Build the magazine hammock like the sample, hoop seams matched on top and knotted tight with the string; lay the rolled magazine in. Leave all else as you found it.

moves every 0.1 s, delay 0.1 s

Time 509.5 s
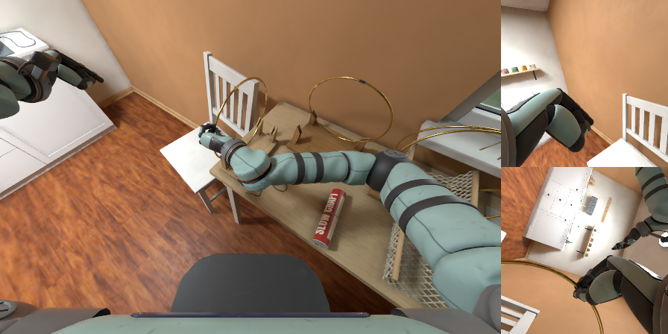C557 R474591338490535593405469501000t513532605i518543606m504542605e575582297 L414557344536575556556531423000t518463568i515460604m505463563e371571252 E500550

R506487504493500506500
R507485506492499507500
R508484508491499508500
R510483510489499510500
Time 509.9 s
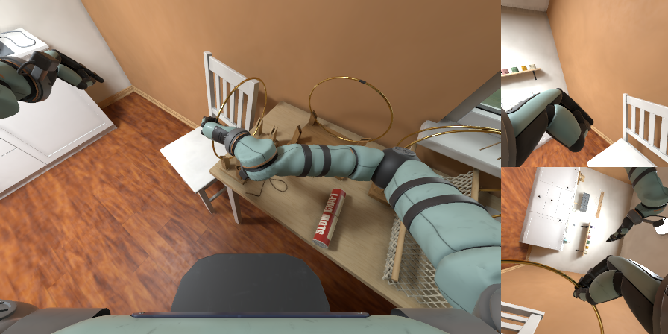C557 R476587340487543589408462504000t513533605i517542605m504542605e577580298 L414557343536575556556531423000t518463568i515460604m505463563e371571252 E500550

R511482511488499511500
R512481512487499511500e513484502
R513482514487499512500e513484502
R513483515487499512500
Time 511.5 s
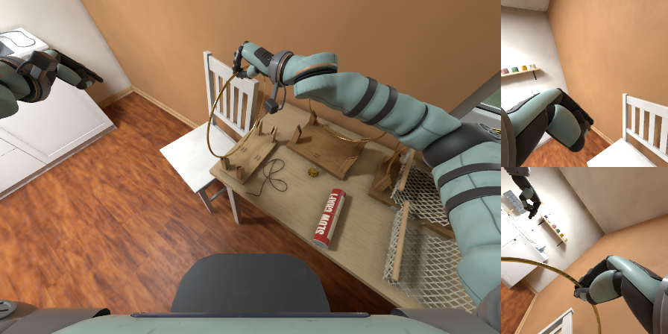C557 R492559356450570550447429547000t512534604i517542605m504542605e594563297 L414557343536575556556531423000t518463568i515460604m505463563e371571252 E500550

R501479480499509501500
R500483479500508500500
R500487480500508500500e493496504
R500490483500507500500
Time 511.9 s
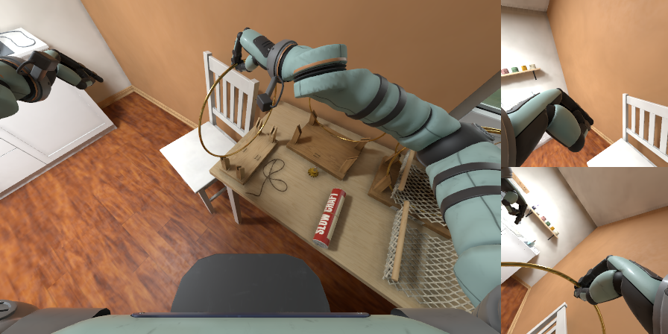C557 R493552350454570555455429554000t512534604i518542605m504541605e591563298 L414557343536575556556531423000t518463568i515460604m505463563e371571252 E500550

R500493486500505500500
R500495490500503500500
R501496493500502500500
hold
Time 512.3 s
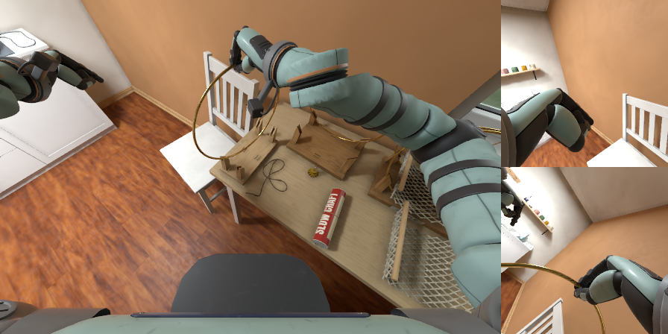C557 R492549343460570559460429558000t512534604i518542605m504541605e589562300 L414557344536575556556531423000t518463568i515460604m505463563e371571252 E500550

hold
hold
B500501498
B501502490
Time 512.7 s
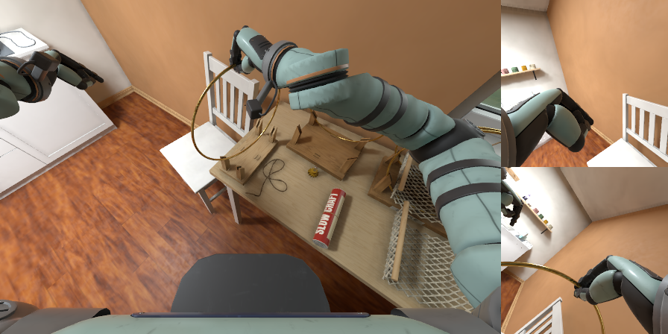C557 R492549343461571559461429559000t512534604i518542605m504541605e588562300 L414557344536575556556531423000t518463568i515460604m505463563e371571252 E500550

B502505479
B502507467
B503509457
B504511449
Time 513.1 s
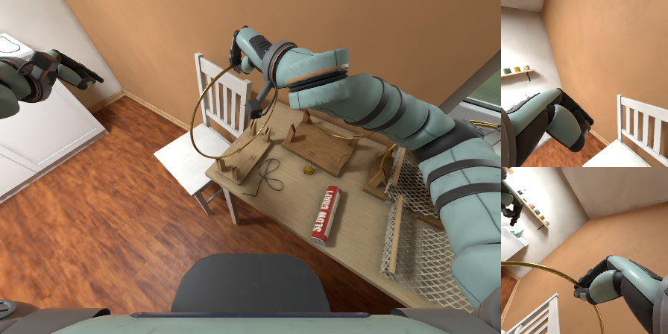C557 R492549343460570559461429559000t512534604i518542605m504541605e589562299 L414557344536575556556531423000t518463568i515460604m505463563e371571255 E500550

B505514441
B506515433
B506516428
B506516425
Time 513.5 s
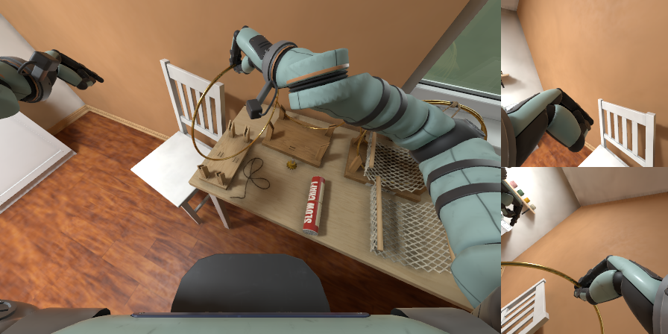C557 R492549343460570559461429559000t512534604i518542605m504541605e588562300 L414557344536575556556531423000t518463568i515460604m505463563e371571253 E500550

B507517423
B507517423
B506517424
B506516427
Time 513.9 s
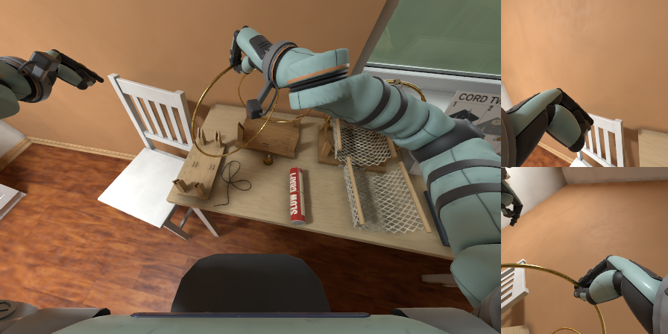C557 R492549343460571559461429559000t512534604i518542605m504541605e588562300 L414557344536575556556531423000t518463568i515460604m505463563e371571252 E500550

B506515432
B505513439
B504512446
B504510455
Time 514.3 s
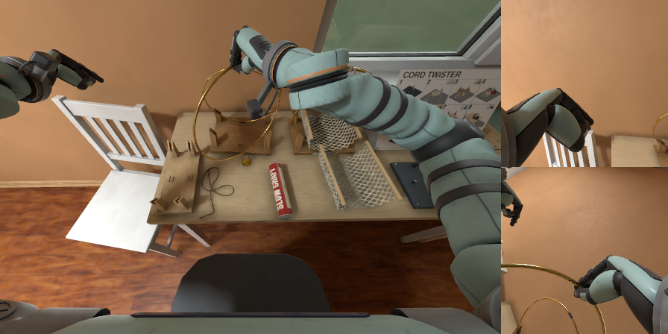C557 R493549343460571559461429559000t512534604i518542605m504541605e589562300 L414557344536575556556531423000t518463568i515460604m505463563e371571252 E500550

B503508464
B502505475
R501498498 B501503486
hold
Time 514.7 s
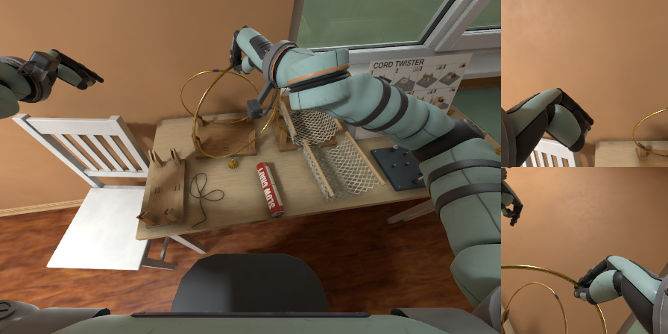C557 R493549343461571559461429559000t512534604i518542605m504541605e589562300 L414557343536575556556531423000t518463568i515460604m505463563e371571252 E500550

hold
hold
hold
hold
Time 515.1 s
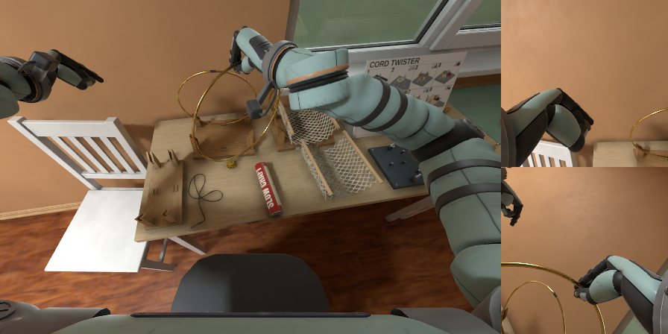C557 R492549343460570559461429559000t512534604i518542605m504541605e588562300 L414557343536575556556531423000t518463568i515460604m505463563e371571252 E500550

R501498501500501500500 L508507498499503503500
R501498503500502500500 L516516496498507506500
R500498506500504500500 L522523494497510509500
R499498509500505500500 L525528494496512511500
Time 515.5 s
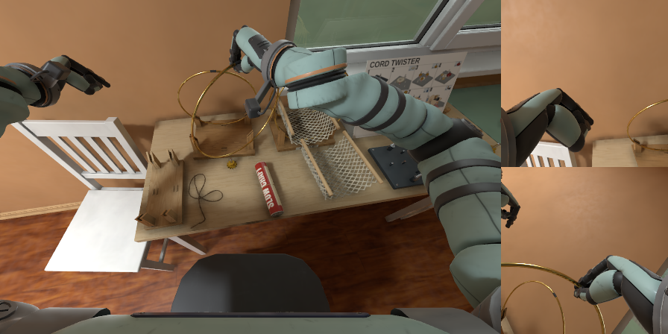C557 R492549343461571559461429559000t512534604i518542605m504541605e588562300 L417560343535577554553532421000t518463568i515460604m505463563e371572252 E500550

R496499512500507500500 L527530494496513511500
R494501516501509500500 L528531494496514511500
R490502519501511500500 L528531494495514511500
R487504522500513500500 L528531494495514511500
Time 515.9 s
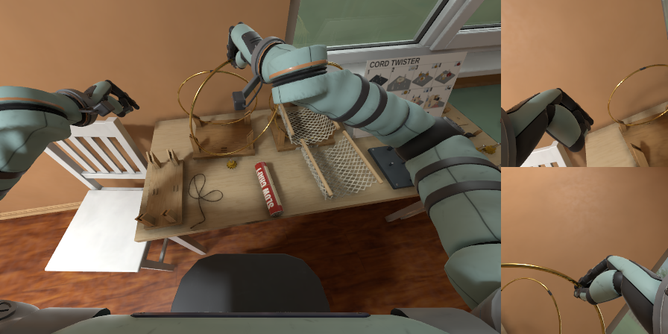C557 R491549349467571562467429562000t512534604i518542605m504541605e581563302 L427573341531585544532534412000t518463568i515460604m505463563e373576253 E500550

R484506524500514500500 L528530493496513511500
R482507525500515500500e461501506 L528531493496513511500
R481508525500516500500e459498504 L528531494496514511500
R481510524499515500500 L528531494496514511500
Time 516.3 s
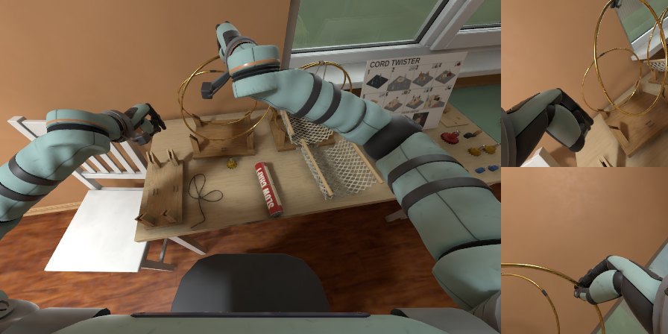C557 R484553361482571568481430569000t512534604i518542605m504541605e566565305 L441590338522593531505531405000t518463568i515460604m505463563e377581258 E500550

R482511521498513499500 L528530494496513511500
R483512518497511499500 L529531496496513511500
R485511515496509500500 L528529509496511510500
R488510513496507500500 L526526525497508507500
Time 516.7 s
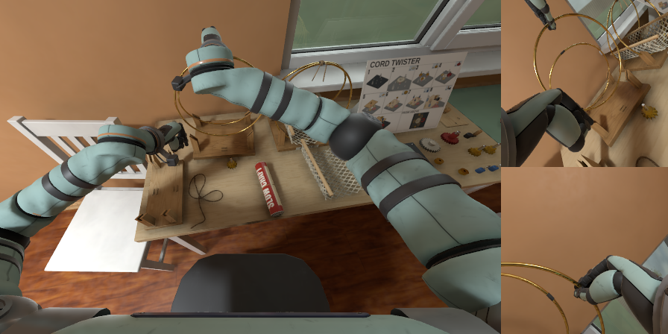C557 R476559371496574568495432573000t512534604i518542605m504541605e549564305 L453605336511597522480524405000t518463568i515460604m505463563e383586264 E500550

R492509511496505500500t502508497m500498498 L521520537498505504500
R495507508496503500500 L516514545
R497504504496502499500 L514510548
R499503501497501500500 L513509549
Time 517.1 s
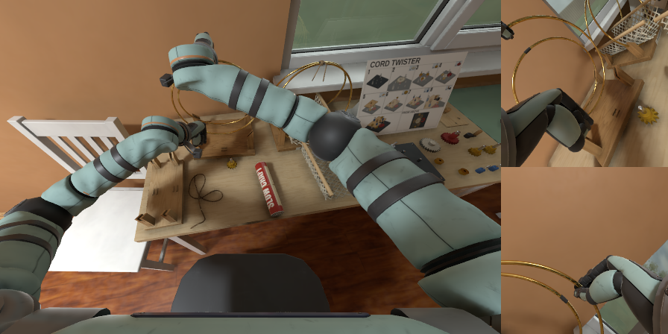C557 R472564377502578563501437578000t513534604i518542605m503541604e539561303 L461615351505598517471518406000t518463568i515460604m505463563e395590276 E500550

R501502500498500500500 L513510549
R501500500498500500500 L513511548
R501499499 L512514546
L509520541
